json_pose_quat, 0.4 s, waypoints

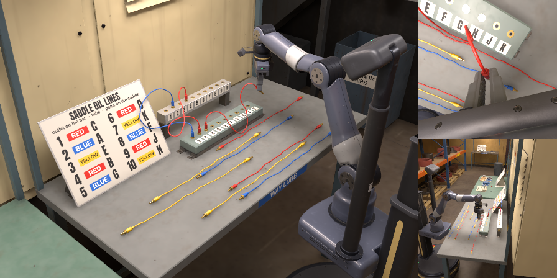R 603 -12 1036, 2 3 -100, 82 -57 0, 10. Base. Camera -729 1206 1937, 68 -49 -54, -59 -81 0
{"arm": {"position": [0.603, -0.012, 1.036], "rotation": [0.010, -0.886, -0.463, -0.017], "gripper": 0.010}, "base": [0.000, 0.000, 0.000]}

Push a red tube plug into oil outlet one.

{"arm": {"position": [0.651, 0.117, 1.075], "rotation": [0.062, -0.929, -0.318, -0.181], "gripper": 0.000}}
